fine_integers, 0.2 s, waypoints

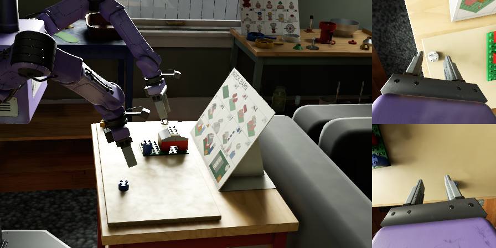R 434 -215 91, 32 6 -95, 19 -98 0, 52. L 559 217 61, 33 -7 -94, -23 -97 0, 52. Base. Camera 444 -1608 837, 10 91 -41, 99 -8 7
43352,-21480,9090,-30531,-2872,-5059,5192,55919,21712,6098,30396,-3621,5234,5168,0,0,0

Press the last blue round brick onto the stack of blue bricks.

41419,-26442,7044,-30570,-3006,-4933,5192,55918,21726,6086,30402,-3618,5239,5168,0,0,-3
